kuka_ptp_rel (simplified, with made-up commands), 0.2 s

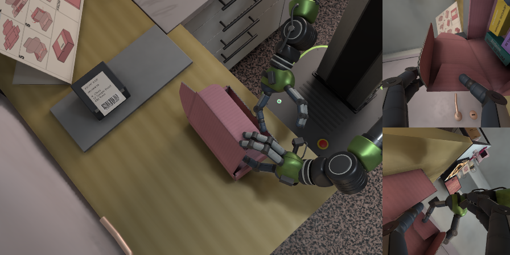R joints -38 -17 91 -59 -25 -6, 449 64 982, 59 78 -19, -64 60 48, 83, tips 0 -53 145, 12 48 147, -12 47 147. L joints 5 2 80 53 -58 -96, 578 61 1040, 44 -90 4, 26 8 -96, 59, tips 0 33 145, 12 -45 147, -12 -42 147. Torso joints 816. Base. Camera 773 222 1996, -13 -29 -95, -76 65 -9

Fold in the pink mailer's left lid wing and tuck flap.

R: GRIP(87.2)
R: SET_thumb({thumb_x 0.0, thumb_y 1.7, thumb_z 0.0})
L: GRIP(43.9)
L: SET_thumb({thumb_x 0.0, thumb_y -2.5, thumb_z -0.4})
L: SET_index({index_x 0.0, index_y 1.2, index_z -0.1})
L: SET_middle({middle_x 0.0, middle_y 1.8, middle_z -0.5})
